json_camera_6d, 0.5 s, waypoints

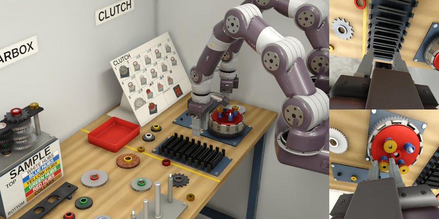R 245 -24 1860, 0 87 49, -14 49 -86, 23. L 127 71 1655, 1 87 49, 54 -42 73, 45. Base. Camera 1019, 0 -87 -50
{"right": {"position": [0.245, -0.024, 1.860], "rotation": [0.991, 0.067, -0.119, -0.136, 0.490, -0.861], "gripper": 0.023}, "left": {"position": [0.127, 0.071, 1.655], "rotation": [-0.845, -0.259, 0.468, 0.535, -0.421, 0.733], "gripper": 0.045}, "base": [0.000, 0.000, 0.000]}

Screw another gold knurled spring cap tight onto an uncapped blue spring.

{"right": {"position": [0.245, -0.024, 1.860], "rotation": [0.944, 0.161, -0.286, -0.329, 0.466, -0.821], "gripper": 0.000}, "left": {"position": [0.127, 0.071, 1.655], "rotation": [-0.845, -0.259, 0.468, 0.535, -0.420, 0.733], "gripper": 0.045}, "base": [0.000, 0.000, 0.000]}
